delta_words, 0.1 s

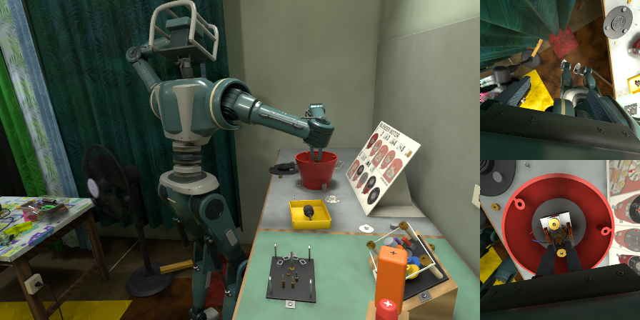R 309 400 1203, 0 100 0, 98 0 -21, 21. L -223 19 1497, 0 100 0, 69 0 -72, 110. Base. Camera 541, -2 30 95, 100 8 0

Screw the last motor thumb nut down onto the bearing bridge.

R left 7 near 21 tipaway 0 L left 1 near 1 B500500500
